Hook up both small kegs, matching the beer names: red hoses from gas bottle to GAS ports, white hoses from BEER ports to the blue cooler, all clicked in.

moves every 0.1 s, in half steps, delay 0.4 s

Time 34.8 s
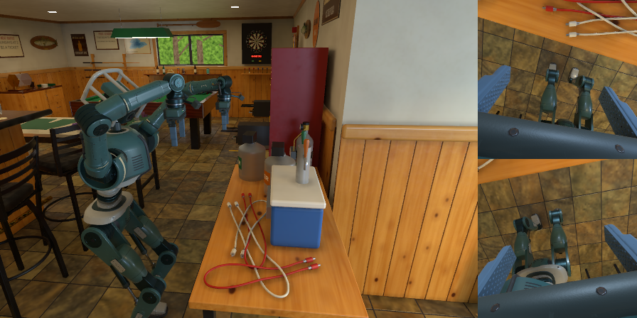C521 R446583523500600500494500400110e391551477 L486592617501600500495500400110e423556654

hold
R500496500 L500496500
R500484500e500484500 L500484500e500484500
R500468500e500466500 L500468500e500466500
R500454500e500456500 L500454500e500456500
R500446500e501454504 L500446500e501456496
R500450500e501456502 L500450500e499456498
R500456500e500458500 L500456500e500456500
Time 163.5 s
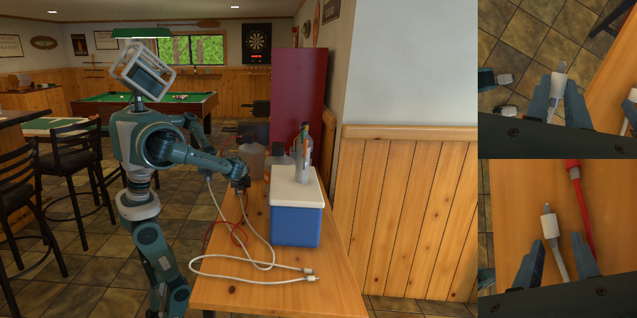C521 R503699631497591540600501507033e497619539 L460672627490590543598501521018e431597665

R501484496 L526488555503518500500
R504454488500504500500 L527488560503520500500
R512434477499516502500e534458465 L527488560503520500500
R524432465497536500500 L527486558503520500500e480472520
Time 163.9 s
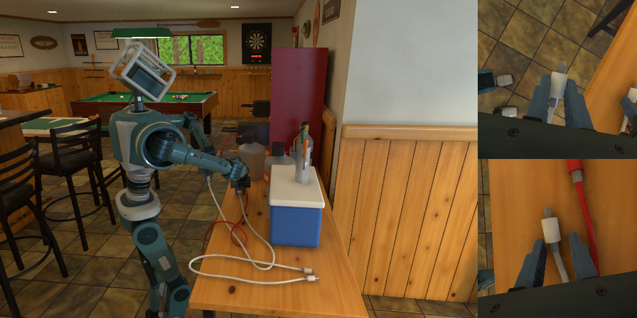C521 R503700632497591541600500507029e496620541 L460672628491590543598501519018e431596666

R533440460497552500500 L528486559506520499500
R537450458497558500500 L528486559506522499500
R540454457498560503500 L522490547503516500500
R538454459498562503500 L512494524500508500500
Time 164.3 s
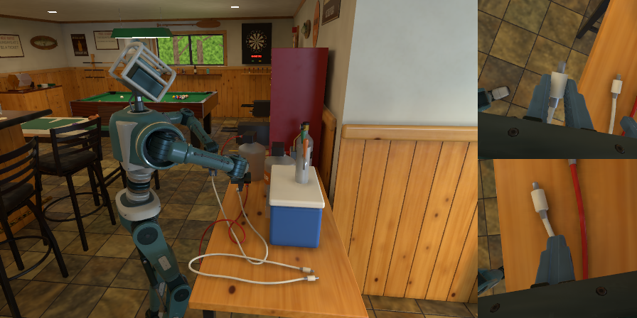C521 R505690628500591541600500499000e500615536 L466669641498589545600500504018e426592671

R538456456498562503500
R535458454498562503500
R533458452497562500500e509478484
R528460453497562500500e508476486
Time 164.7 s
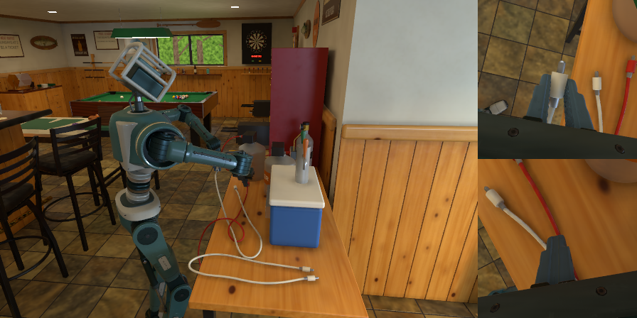C521 R513679619516592535591500458000e505609528 L472667652504588548600500491018e422588674

R523466450499562502500
R515468446500562503500
R501480438500562500500
R483492432500562497500
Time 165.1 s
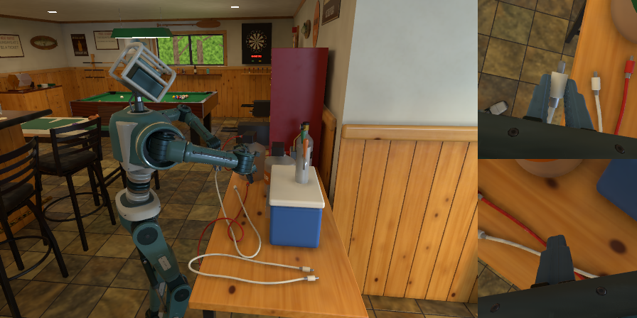C521 R519671611528593525567500426000e507605523 L472667652505588548600500491018e421588675

R469510427498558496500
R466528425499552494500e497518470
R484542438501540496500e496518472
R519544464500520497500
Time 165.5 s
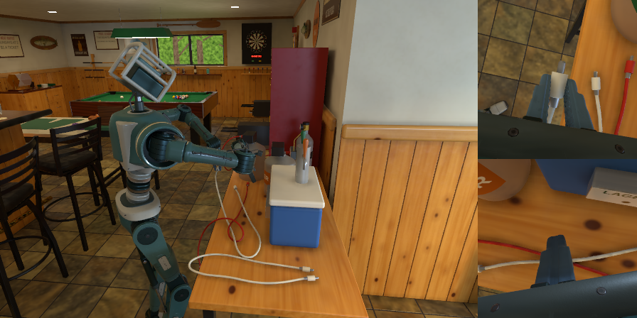C521 R522664597536593508522500402000e508603519 L472667652505588547600500491018e422587675

R534532488
R520516497
hold
hold
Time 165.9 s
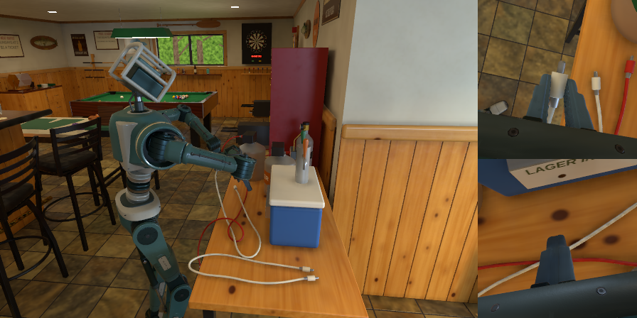C521 R517670584540591496489501401000e507607513 L472667652505588547600500491018e422587675

hold
hold
hold
R500498500
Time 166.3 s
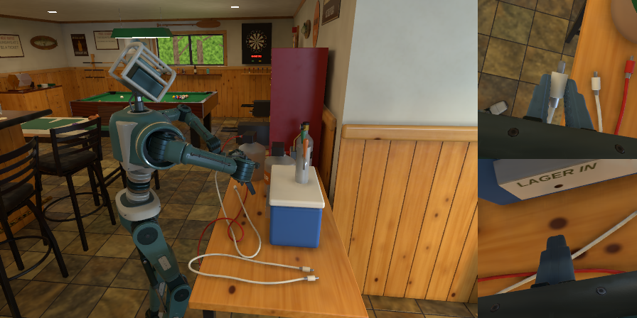C521 R521673583540591495488500401000e506608512 L472667652505588547600500491018e422587675

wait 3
R485476524500488500533 L494502495
R473454550500474500500 L486502489
R484454578500456500500 L481502488498500499500
R505470594500444500500 L481502488497500500500
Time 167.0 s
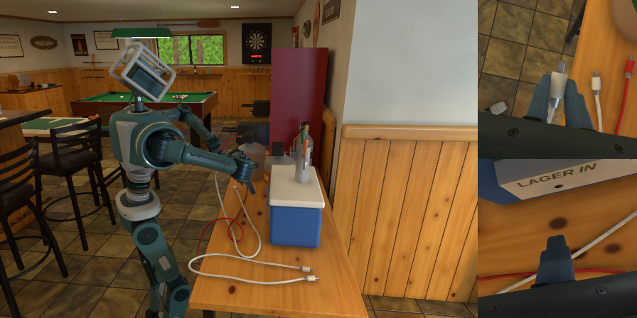C521 R521673583540591495488500401000e507608512 L472667652505588547600500491018e422587675

R517478600500440503500e500476553 L483502490
R517480600500440503500 L483502490497500500500
R516480599500438500500 L483504490
R511482598500438500500 L484504488
